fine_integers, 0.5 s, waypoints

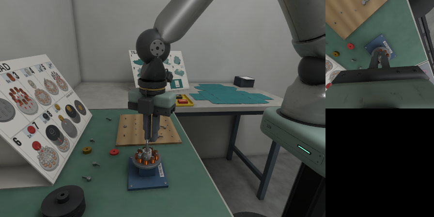R 551 52 895, 0 0 -100, -87 49 0, 9. Base. Camera 588 476 1133, -14 -93 -35, -99 14 4
55070,5161,89509,-15920,27065,17,922,0,0,0

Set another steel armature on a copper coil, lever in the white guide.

55176,5771,88728,-16519,26715,-3,714,1,26,0
